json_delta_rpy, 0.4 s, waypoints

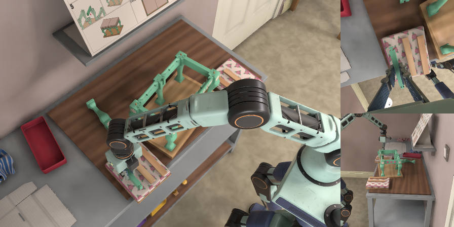R 538 340 883, 0 0 -100, -22 -98 0, 14. Base. Camera 200 617 1966, 28 -44 -85, -82 -57 2

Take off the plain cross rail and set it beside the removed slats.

{"arm": {"position": {"x": -0.3, "y": 0.2, "z": -22.8}, "rotation": {"roll": 0.2, "pitch": -0.2, "yaw": 0.0}, "grip": 0.00}, "base": {"forward": -0.5, "left": 0.1, "turn_left": 0.0}}
